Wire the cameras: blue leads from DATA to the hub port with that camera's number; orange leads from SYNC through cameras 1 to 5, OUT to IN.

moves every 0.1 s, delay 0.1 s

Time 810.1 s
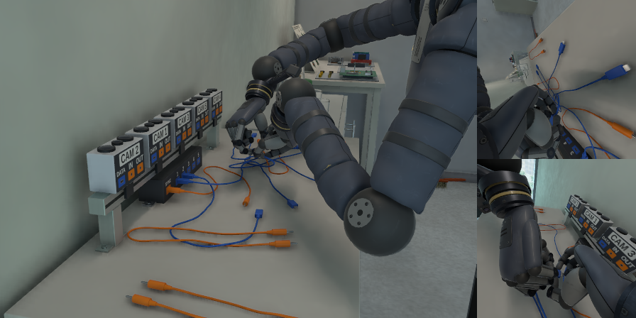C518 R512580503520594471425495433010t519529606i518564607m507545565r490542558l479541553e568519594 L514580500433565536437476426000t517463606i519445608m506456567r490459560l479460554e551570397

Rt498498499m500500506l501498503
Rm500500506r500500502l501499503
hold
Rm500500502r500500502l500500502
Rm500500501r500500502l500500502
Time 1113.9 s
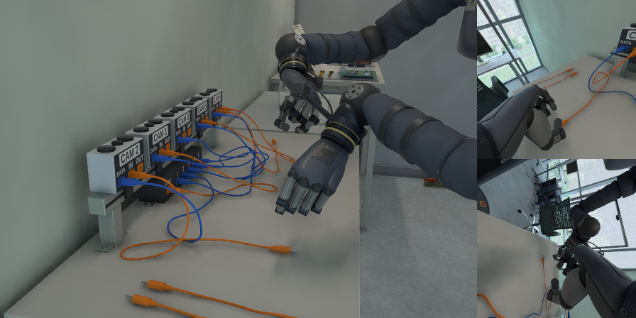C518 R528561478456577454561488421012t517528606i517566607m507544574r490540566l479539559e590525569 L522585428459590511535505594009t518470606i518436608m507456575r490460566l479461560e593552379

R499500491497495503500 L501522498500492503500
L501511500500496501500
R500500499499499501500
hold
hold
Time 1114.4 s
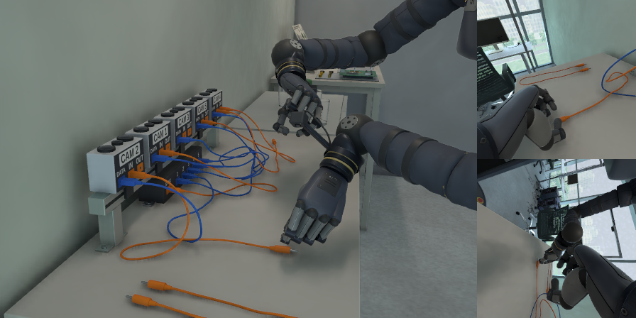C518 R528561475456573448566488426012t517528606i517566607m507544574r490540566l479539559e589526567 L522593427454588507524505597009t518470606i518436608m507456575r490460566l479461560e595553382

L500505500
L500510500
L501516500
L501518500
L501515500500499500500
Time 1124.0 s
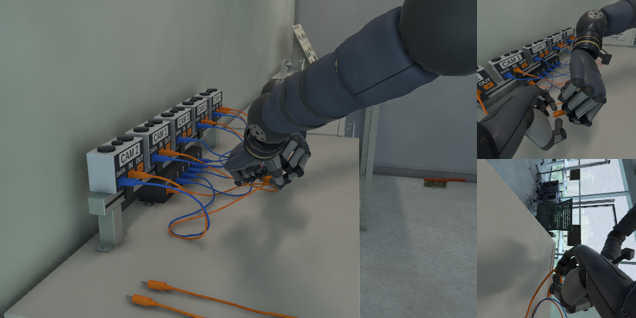C518 R519578455452568445567488426000t517537606i519554608m507544567r490541560l479540554e583535547 L516578452533588534566505425013t518473607i518434608m507456568r490459560l478460554e549502354

Lt499500499m499500505r500499503l500500502
Lr500500502l500500502
Lr500500502
L500499499l500500502
L497492494500502501500r500501501
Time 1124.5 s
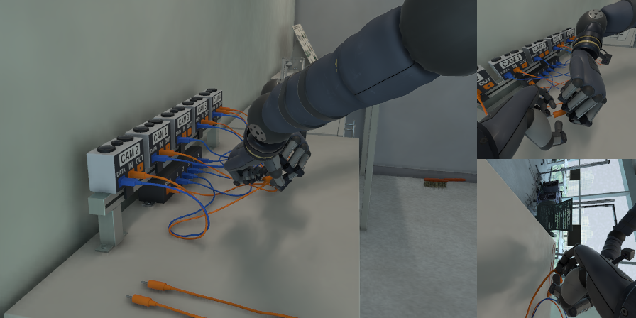C518 R519578454452568445567488426000t517537606i519554608m507544567r490541560l479540554e583535547 L516578452533588534566505425016t517474606i518431608m506456574r490459565l478461558e549502354

L493485486498505502500r500501501l501500502
Ri501497498 L488481474496509504500r500501501
R500500500500501500500t501503499 L485480464495512505500
R500498505501506500500 L485483458495513506500
R498497511501512499500m500500499r499501499l500501500 L486487456495514507500
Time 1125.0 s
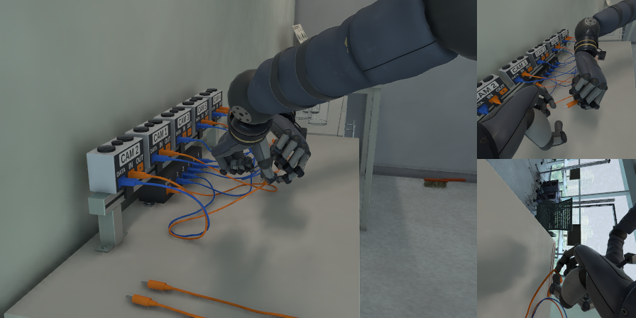C518 R519578455450568447564488424000t518537606i519554608m507544567r490541560l479540554e584535549 L510569437530593523552504415016t517474606i518431608m506456574r490460566l479461559e553497348

R490494517501518499500i500496498l500501499 L488490456495515507500
R482491520501523498500 L488491457496515508500e506487492
R476489521501525498500 L488493458496515508500e506489493
R474489520500525498500t500504498m500500499 L489495461496514508500
R472489519500524498500 L492498471497511506500
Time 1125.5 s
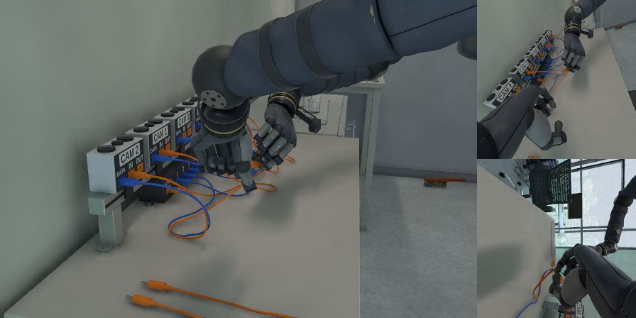C518 R509573466435571472529488405000t518537606i519554608m507544566r490542559l478541553e587532557 L503565414521597508527502404016t517474606i518431608m506456574r490460566l479461560e558492344

R471491518500524498500r500501499 L495499482498508504500
R468492519500524499500i501495497m500501499l500500499 L498499492499505502500
R467495519500523499500t501505498m500501498r500501498
R467499517500521498500l500501498
R468503514500519498500
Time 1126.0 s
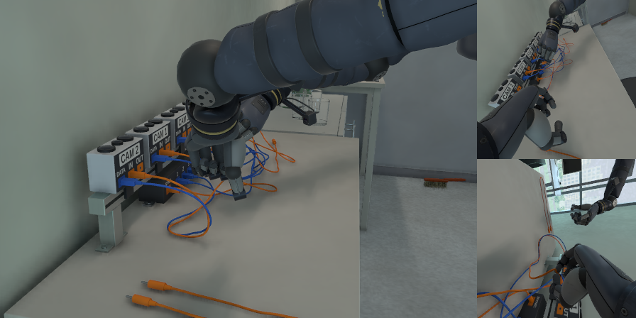C518 R491570477431573499487487402000t518537606i519554608m507545564r490543557l478541552e586534552 L502565409517598505519502402016t517474606i518431608m506456574r490460566l479461560e558491343

R475505510500513499500
R485506506500507499500
R492504504500504500500
R495502502
R498501501500501500500
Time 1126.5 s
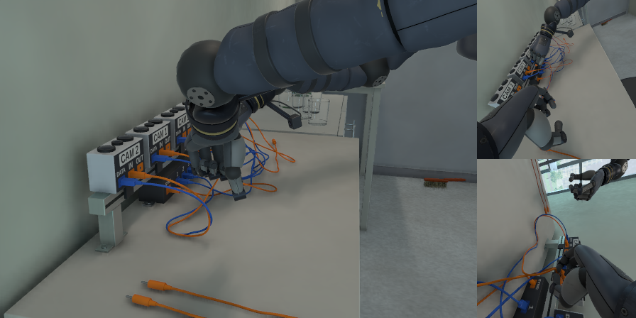C518 R483572480433574509474487404000t518537606i519554608m507545564r490543557l478542551e584536546 L502565409518598505519502402016t517474606i518431608m506456574r490460566l479461560e558491343

hold
hold
R495500501500499500500
R489500503500497499500
R487500503500496499500
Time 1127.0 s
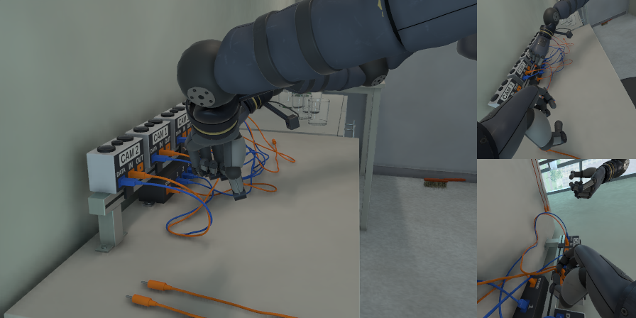C518 R481572481433574508475487404000t518537606i519554608m507545564r490543557l478542551e582534546 L502565409518598505519502402016t517474606i518431608m506456574r490460566l479461560e558491343

R488501503500496499500
R490500502
R492499502500499499500
R496499501500499500500
hold
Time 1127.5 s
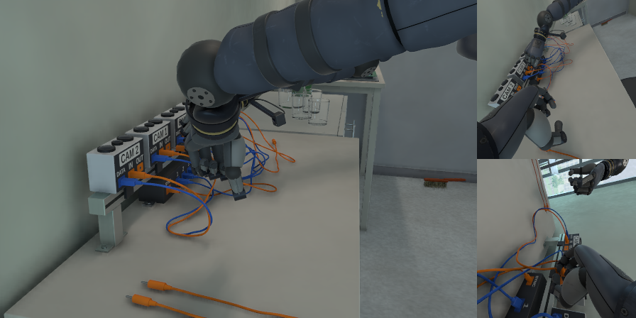C518 R476572482434575505479488403000t518537606i519554608m507545564r490543557l478542551e577529546 L502565409518598505519502402016t517474606i518431608m506456574r490460566l479461560e558491343

hold
R500501501
hold
R501501501
hold
hold
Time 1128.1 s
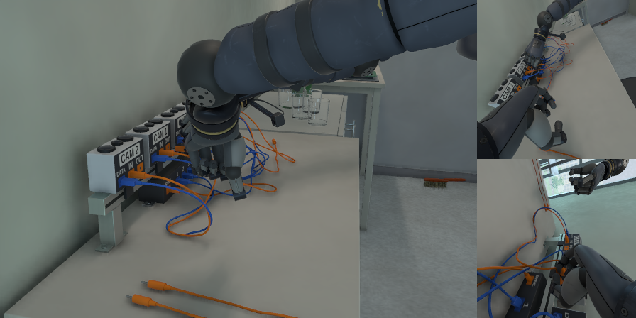C518 R476573482434575505479488403000t518537606i519554608m507545564r490543557l478542551e577529546 L502565409518598505519502402016t517474606i518431608m506456574r490460566l479461560e558491343

hold
hold
R499499500
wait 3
R498500500t500506497i501494496m500500499r500500499
R494500501i501493496
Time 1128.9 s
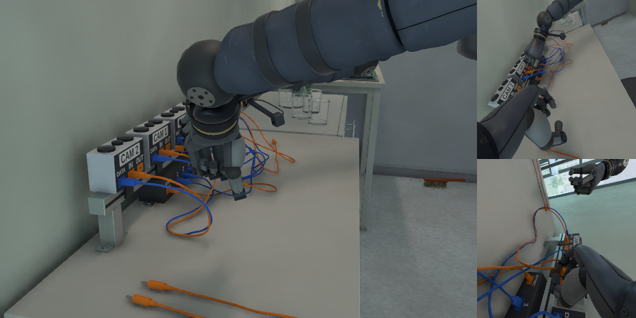C518 R476573482434575505479488403000t518537606i519554608m507545563r490543557l478542551e577529546 L502565409518598505519502402016t517474606i518431608m506456574r490460566l479461560e558491343

R491499502t501507497
R490499503
R490499504501500500500
R489499505
R489499506
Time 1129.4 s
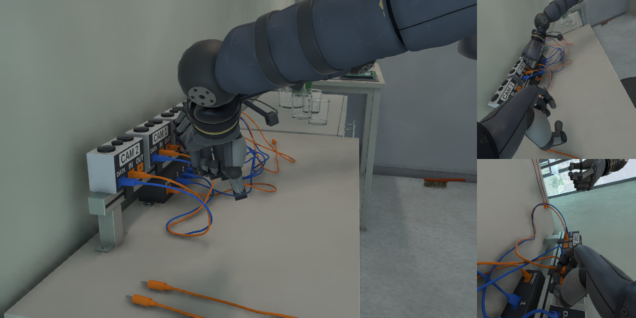C518 R472573482434575505479488403000t519538605i519554607m507545563r490543556l478542551e574527544 L502565408517598505519502402016t517474606i518431608m506456574r490460566l479461560e558491343

R488499507500501501500
hold
hold
hold
hold
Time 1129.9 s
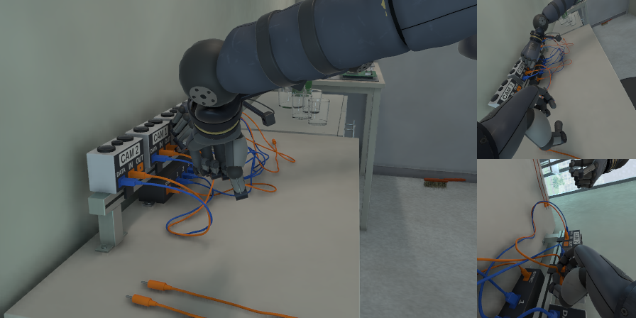C518 R471573483434575505479488403000t519538605i519554607m507545563r490543556l478542551e573526543 L502564408517598505519502402016t517474606i518431608m506456574r490460566l479461560e558491343

R496498503
R499499502
R501499501500500500500
R503500500
hold
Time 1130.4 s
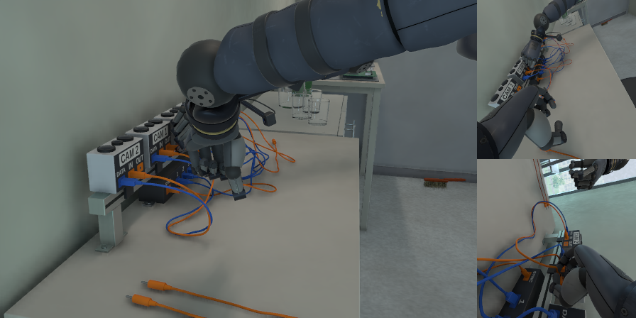C518 R471573483433574505479489403000t518538606i519554608m507545563r490543556l478542551e574527544 L501565409518598505519502402016t517474606i518431608m506456574r490460566l479461560e558491343

R502500500t500506497
Rt500503498i501497498m500499503r500499502l500499501
Rt500498500i500503499m499499506r500499504l501498505
Rt500494502i499507500m499498508r500498508
Ri499508500r500499505
Rt500496500m500500502l500500502
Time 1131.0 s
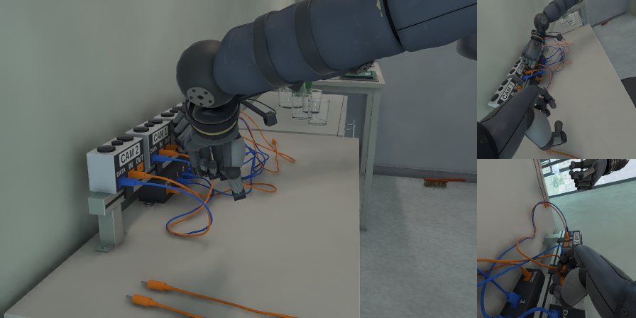C518 R472573483434575505479489403002t517534607i518559607m506543570r490541562l478540555e574527544 L502565409518598505519502402016t517474606i518431608m506456574r490460566l479461560e558491343

Rt500499499i500502500m500500502r500500502l500500502
Ri500502501m500500502
Rm500500502r500500502l500500502
Rm500501502r500500502
R501499499i499501501
R505494498l501499501
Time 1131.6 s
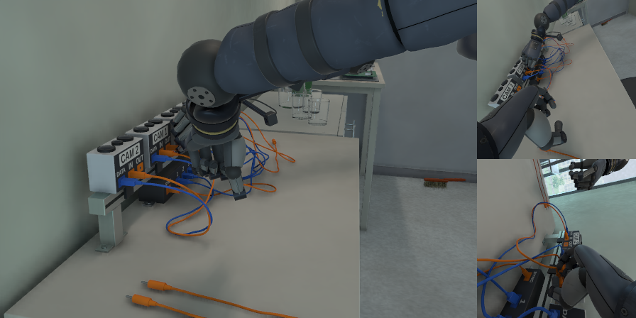C518 R472572483434575505479488403006t517532606i518562608m506543574r490540566l478540559e574527544 L502565409518598505519502402016t517474606i518431608m506456574r490460566l479461560e558491343

R509488497
R516482497
R521480496t500496500i500503499
R518483497
R512488497
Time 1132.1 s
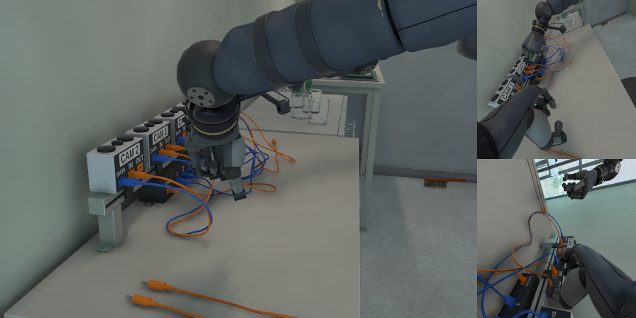C518 R480564481434575505479488403010t517529606i518565608m506544574r490540566l479539560e579529550 L502565409518598505520502402016t517474606i518431608m506456574r490460566l479461560e558491343

R506494498
hold
hold
hold
R508493498500499496500
R518486495501499493500
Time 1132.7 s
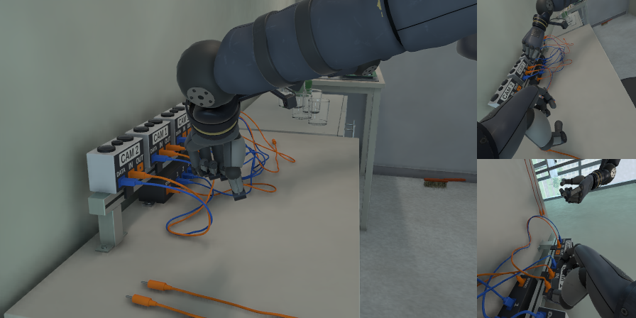C518 R482563481434575505479489403011t518528606i518565608m506544574r490540566l479539560e579529551 L502565409518598505519502402016t517474606i518431608m506456574r490460566l479461560e558491343

R530477492502499490500
R539472490502499487500
R542469490502499487500
R539471491502500487500
R529478493502500489500
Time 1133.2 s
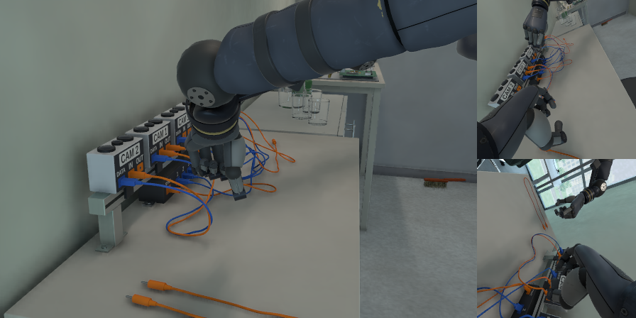C518 R501550476450586507479496402011t518528606i518565608m506544574r490540566l479539560e578525555 L502565409518598505519502402016t517474606i518431608m506456574r490460566l479461560e558491343

R518486495501500492500
R509493498
hold
hold
hold
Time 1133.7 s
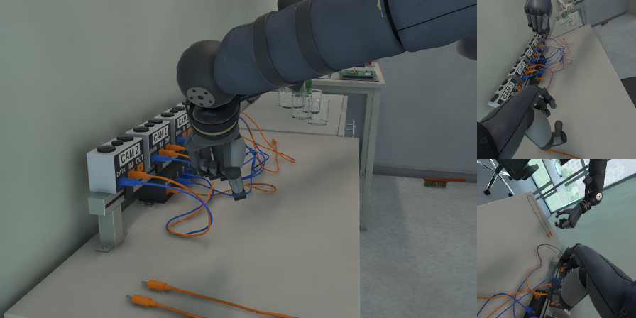C518 R508545475458591508479499402011t518528606i518565608m506544574r490540566l479539560e576523555 L502565409518598505519502402016t517474606i518431608m506456574r490460566l479461560e558491343

B501500500
B510500500
B525500500
R497502501500500499500 B539500500
B546500501
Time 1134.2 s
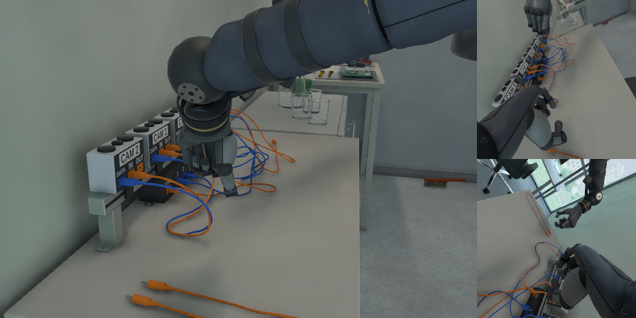C518 R500544477458590508479499402011t518528606i518565608m506544574r490540566l479539560e567523557 L494564411517598505520502402016t517474606i518431608m506456574r490460566l479461560e549491346

B544500501
B533500500
R505497498 L504497499500500501500 B516500500
hold
hold
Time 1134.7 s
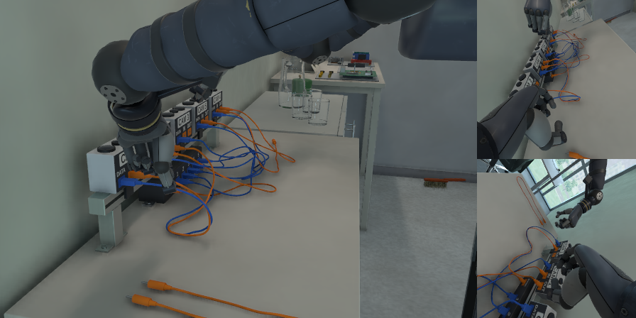C518 R483545481460591508479499402011t518528606i518565608m506544574r490540566l479539560e554523561 L477565415518598505520501402016t517474606i518431608m506456574r490460566l479461560e536491349

hold
hold
L494504502
hold
hold
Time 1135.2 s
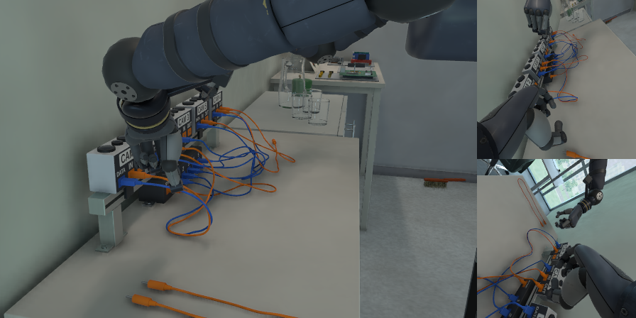C518 R485545481459591508479500402011t518528606i518565608m506544574r490540566l479539560e554523561 L479565415518598505520502402016t517474606i518431608m506456574r490460566l479461560e536491350

hold
hold
hold
R498505501e500504500 L498505501e500504500
R499512501e500511500 L499512501e500511500
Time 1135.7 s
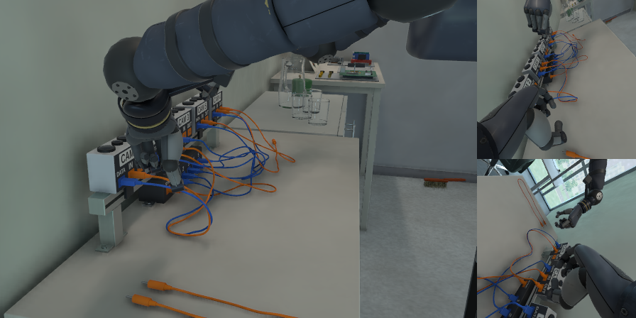C518 R485545481459591508479499402011t518528606i518565608m506544574r490540566l479539560e554524561 L479565415517598505520502402016t517474606i518431608m506456574r490460566l479461560e536492350

R500519500e500518500 L501519500e500519500
R501524500e501523500 L501524500e500523501
R501527500e502524500 L500527500e499524501
R500524500e501522500 L500524500e500522500
R499520500e500520500 L500520500e500520500
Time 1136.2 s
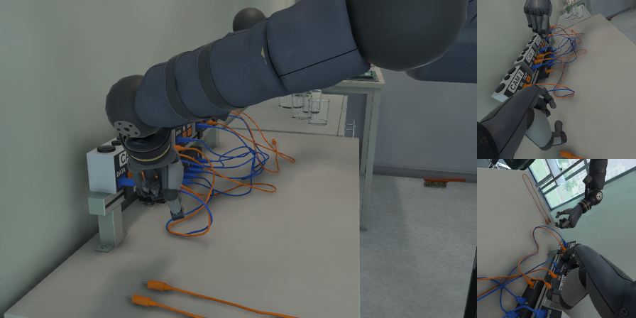C518 R486558481459591508479500402011t518528606i518565608m506544574r490540566l479539560e555535561 L480578415517598505520502402016t517474606i518431608m506456574r490460566l479461560e536503350

R500518500e499520500 L500518500e500519500
R501520500e500521500 L500520500e500521500
R500518500e499520500 L500518500e501520500
R500512500e498516500 L500512500e501516499
hold
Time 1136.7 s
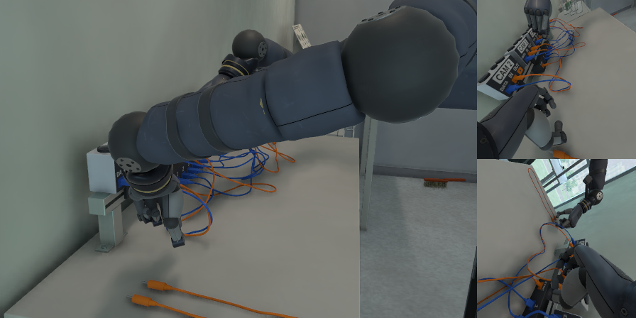C518 R485567481459591508479500402011t518528606i518565608m506544574r490540566l479539560e554545561 L479587415517598505520502402016t517474606i518431608m506456574r490460566l479461560e536513350

hold
hold
hold
hold
R505496495500497502500 L500492498500501499500t500499500i500501499
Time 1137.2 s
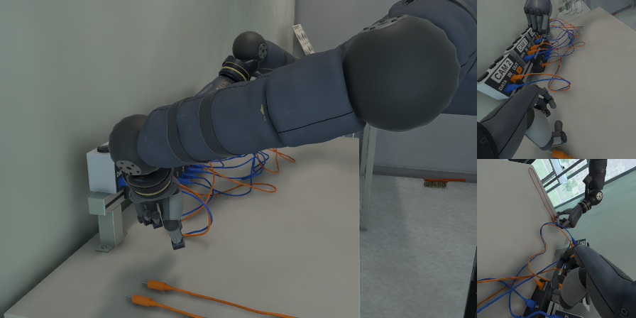C518 R486567481459591508479499402011t518528606i518565608m506544574r490540566l479539560e554546561 L479587415517598505520502402016t517474606i518431608m506456574r490460566l479461560e536514350

R512490488499494504500 L500482495501502499500t500497499i500504498r500500499l500500499
R518488477499490506500 L497474486501503497500t500497500i500504500r499500500l500501500
R521491467498486507500 L493474476502505495500t500499500i500501500r499500500
R520494461497484508500 L488484467502506494500t500496499i500503499m500500498r500499498l500500499
R518497460497484509500 L485497464502507494500t500501500i500501500m500500501r501500500l500499500
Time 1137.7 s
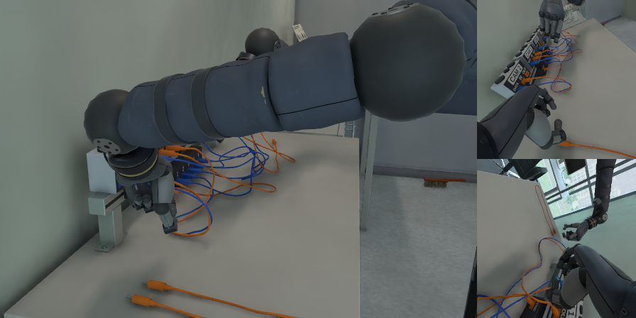C518 R494562467448586496500495400011t518528606i518565608m506544574r490540566l479539560e553547558 L477576405524597506513503401011t517471606i518435607m506456573r490460565l479461559e536512349

R517499460496485509500 L484511466502507493500t500499499i500504499m501500500r500500499l500500499
R516500460495485508500 L484522471501507494500t500501500i500501500m500500501r500500501l500500501
R515501462495485507500 L487531480500506495500t500500501i500499501m500500501r500500501
R513501466495485507500 L490534488500504497500
R510501475495488506500 L493529494500502498500
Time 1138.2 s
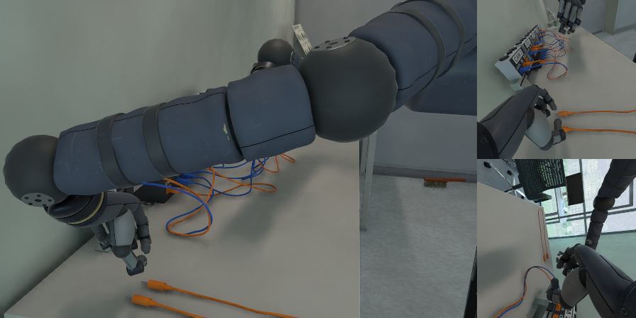C518 R502562445440576474528490405011t518528606i518565608m506544574r490540566l479539560e552550549 L470588392534594506503506400010t517471606i518436608m506457574r490460566l478461560e525521361

R506500485496492504500 L496520498
R503500493498496502500 L499509500
L500503500
hold
R500500501 L500500500
hold
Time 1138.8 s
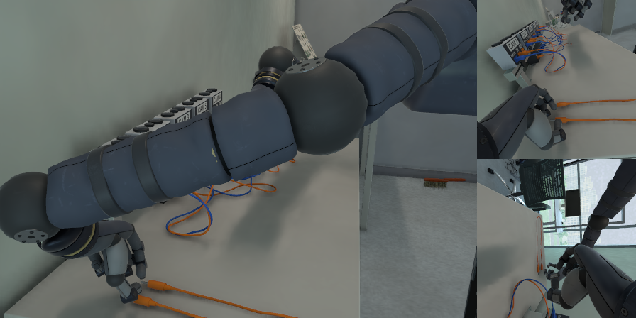C518 R504562441440573467536488407011t518528606i518565608m506544574r490540566l479539560e552550548 L469593391534594506502505400010t517471607i518435608m506457574r490460566l478461560e522524365

hold
L501504500
L501510500
L501516500500501500500e495505508
L500518500
L499515501
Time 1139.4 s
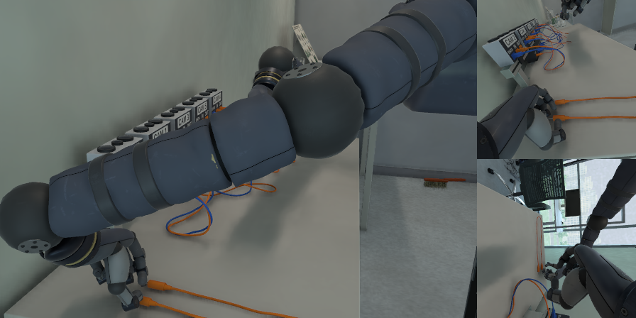C518 R504562441440573467535488407011t518528606i518565608m506544574r490540566l479539560e552550548 L469598391534594506501505400010t517471607i518435608m506457574r490460566l478461560e521526368

L500511500
L501506500
Lt499496501i500505500
hold
Li500505499
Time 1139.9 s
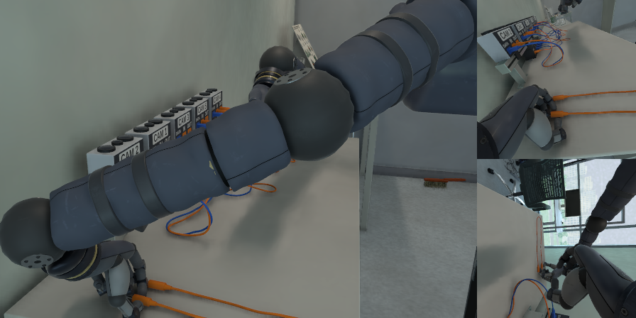C518 R504562441440573467536488407011t518528606i518565608m506544574r490540566l479539560e552550548 L469601391534594505501505400007t518469605i518438608m506457574r490460566l478461560e520527369

Lt499498501i501505500
Li501505500
Lt499503501i500501500
Lt499500500i500501498m500500499r500500499l501500499
Lt499497499i500503497m500500497r500500497l501500497
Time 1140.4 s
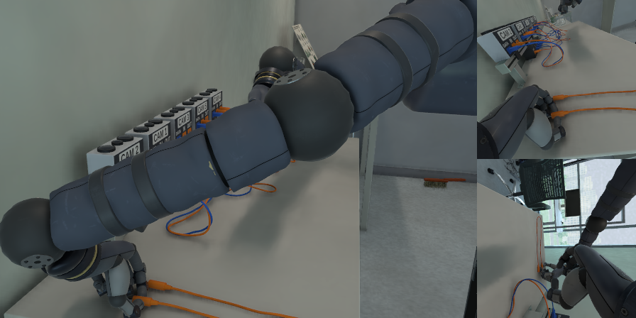C518 R504562441440573467535488407011t518528606i518565608m506544574r490540566l479539560e552550548 L469601391534594505501505400003t519467605i519442608m506457574r490460566l478461560e520527369

Lt500495499i501505497
Lm500500497r500500497l501500497
Lt499496500i501506499m500500497r500500497
Li501506498m500500497r500500497l501500498
Lt499495499m500500497r500500497l500500498
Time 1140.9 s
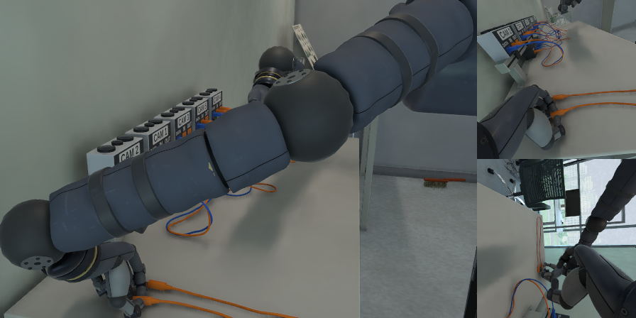C518 R504562441440573467535488407011t518528606i518565608m506544574r490540566l479539560e552550548 L469601391534594505501505400000t519465604i519443607m506457570r490460561l479461556e520527369

Lm500500497r500500497l500500498
hold
R500501500 L502498501m500500497r500499498l500499498
R500503500500499500500 L505488503500499500500
R500504500 L510474508500497500500t500496498i501505498m500499498
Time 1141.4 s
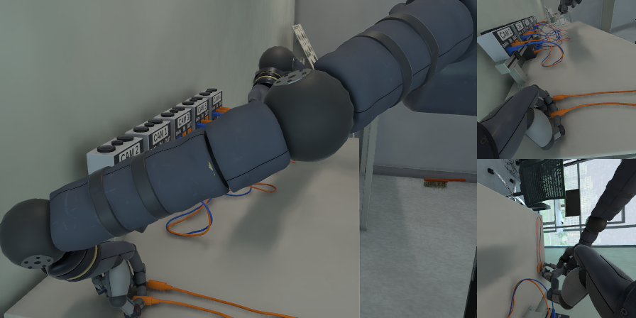C518 R504562441440573467536488407011t518528606i518565608m506544574r490540566l479539560e552550548 L470600391534594505501505400000t519465605i519443607m506456565r491460558l479460552e522526366

R501505500 L516463517500495500500t499498499i500503499m500499498r499499499l500499499
R501506500 L522461527500493500500t499499499i500502499m500499500r499498500l500499500
R501506500 L524466536500492500500t500498499m500500501e523477473
R500506500 L524474541501491499500i500504499e519481480
R500507501 L524480544501491499500i500503499e515487486
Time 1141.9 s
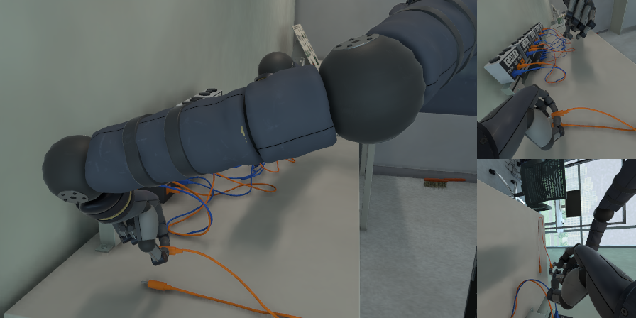C518 R504565441440573467536488408011t518528606i518565608m506544574r490540566l479539560e553551548 L479583404533594508512504401001t518465606i518443608m506456564r490458557l478459552e534514351

R500507501 L524485546501491500500i501504498e512492490
R500507500 L525489547501491500500i501503499e507493494
R500506500 L524493546501491500500i501503498
R500506500 L522496544500491500500t500498499i500502499
R500505500 L518501537500492500500m500500501l500500501
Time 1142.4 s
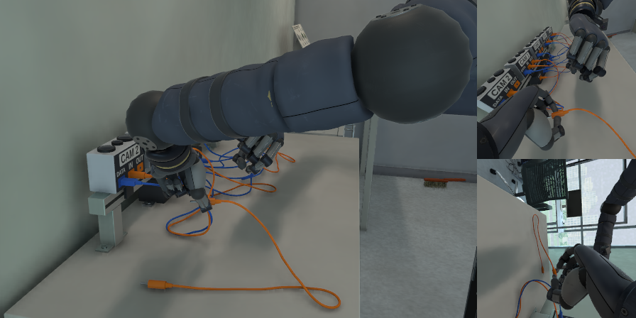C518 R504568441440573467536488408011t518528606i518565608m506544574r490540566l479539560e554553549 L492577429531594514529505404001t518465606i519443608m506456564r490458557l478459552e537512348

R500504500 L512505526501493500500r500500501
L507506514
Lt500497499i501504499
L500500501500499500500m500500501
hold
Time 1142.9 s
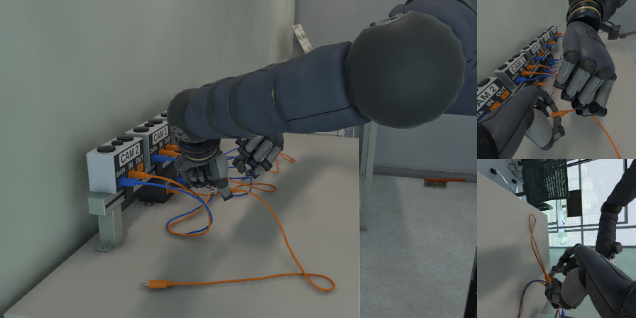C518 R504570441440573467536488408011t518528606i518565608m506544574r490540566l479539560e554553549 L496578438530594517536505407001t518466606i519443608m506456565r490458558l478459553e537513349

hold
hold
R499503500500502500500
R498506499500503501500
R496510497499504502500
R495513496499505502500
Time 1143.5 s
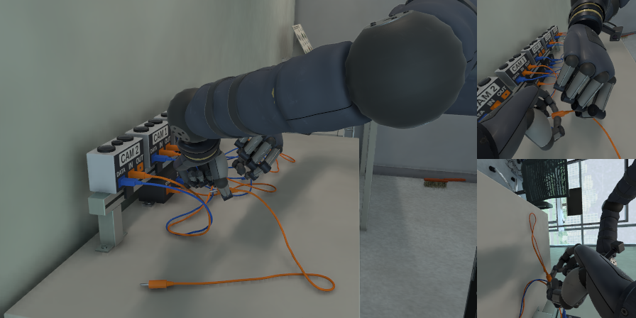C518 R503572441438572468534488407011t518528606i518565608m506544574r490540566l479539560e556555547 L496578438530594517537505407001t518466606i519443609m506456566r490458558l478459553e537513349

R495513496500506502500
R496512496500505502500t500501500
R496509497499504501500t500503499i500498499r500500499
R497506499499503501500t500502500i500498500
R499503500500502501500t500502499i500498499
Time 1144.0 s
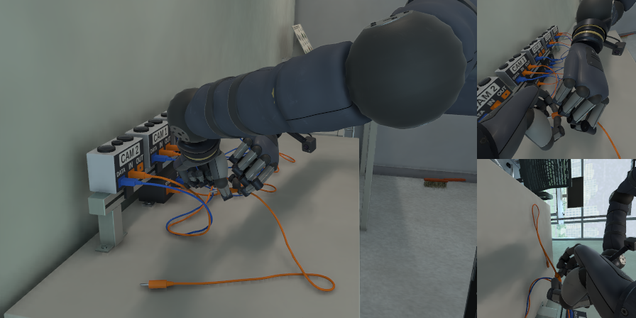C518 R500578439434570473526487404009t518530606i518565607m506544574r490540566l479539559e559559544 L496578438530594517537505407001t518466606i519443609m506456566r490458558l478459553e537513349

R500501500t500504499i500496499m500500497r500500497l500500498
Rt500499500i500499500m500500501r500500501l501500500
Rt500502500i500497500m500500499r500500499l500500499
Rt500502501i500498501m500500502r500500502l500500501
Rt500501500i500499500m500500501r500500501
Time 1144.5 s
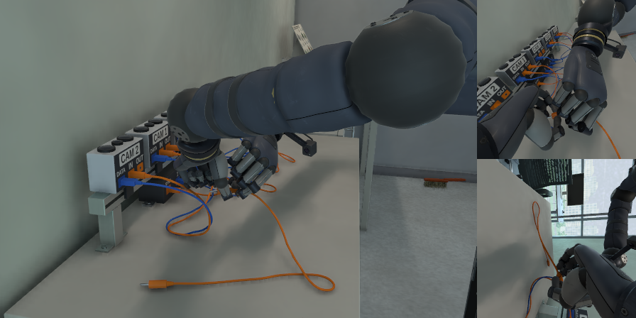C518 R500578439433570474525488404004t518533606i518561607m506543573r490540566l479539559e560560544 L496578438530594517537505407001t518466606i519443609m506456566r490458558l478459553e537513349

Rt500503499i500497499m500500498r500500498l500501499
Rt500499500i500499500m500500501r499500500l500500501
Rt500501499i500497499m500500499r500500499l500500499
Rt500499500i500500501m500500502r500500501l500500501
R499500500t500502499i500498499m500501499r500500499l501500499
Rt500500502i500501501m500501501r500500501l501500501
R498499499t500500501
Rt500502501i500497501l500500501
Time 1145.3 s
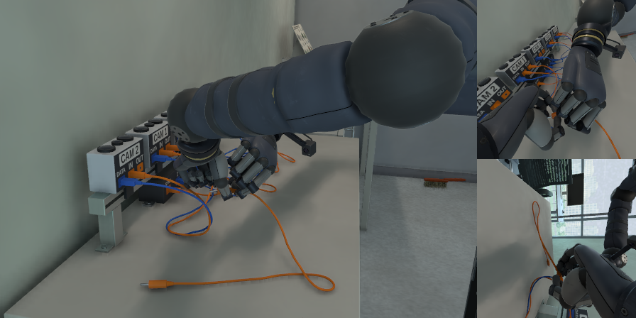C518 R499578439433570474525488404002t518534606i518560608m506544573r490540566l479539559e559560543 L496578438530594517537505407001t518466606i519443609m506456566r490458558l478459553e537513349

Rt500504500i500495500m500500501
Rt500504500i501495500
Rt500503500i500500499
Rt500498500i500498499
Rt500500498i500496497m500500498r500500499l500500499
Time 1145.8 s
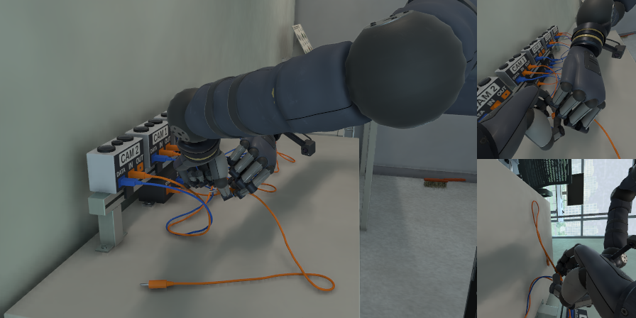C518 R499578439433570474525488404000t518538607i518557608m506544574r490540566l479539560e559559543 L496578438530594517537505407001t518466606i519443609m506456566r490458558l478459553e537513349

Rt500502497i501494497m500500497r500500497l501500497
Ri501496498m500500497
Ri501495498m500500497r500500497l501500497
Rt501503499m500500497r500500497
Rm500500497r500500497l500500498
